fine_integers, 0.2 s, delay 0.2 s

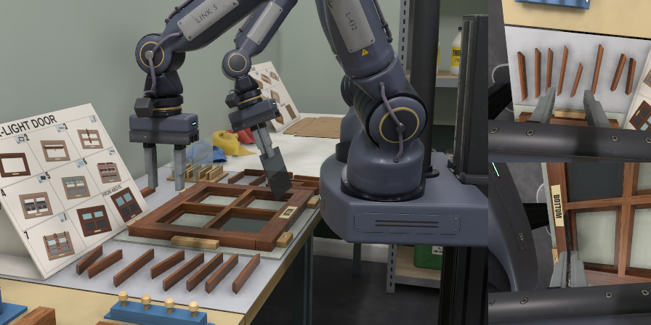R 302 -123 147, -35 13 -93, 91 -19 -37, 3. L 452 292 181, -1 0 -100, 98 -21 -1, 40. Base. Camera 200 1331 460, 11 -97 -22, -99 -11 -1
30170,-12281,14671,-21875,-17540,2814,338,45153,29178,18135,-24385,-19718,70,4016,0,0,0

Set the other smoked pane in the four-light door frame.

30102,-12194,13513,-21827,-17479,2887,38,45192,29173,18117,-24382,-19716,67,4016,1,2,-1
